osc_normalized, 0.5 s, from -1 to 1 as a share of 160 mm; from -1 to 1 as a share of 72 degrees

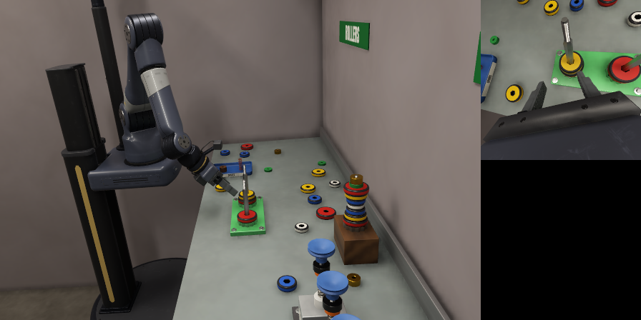R 385 -248 74, 60 24 -76, 39 -92 1, 63. Base. Camera 487 -1329 580, -5 93 -36, 100 2 -9

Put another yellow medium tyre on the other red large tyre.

[-0.176, 0.683, -0.021, -0.002, -0.003, 0.133, -0.24, 0.000, 0.000, 0.000]
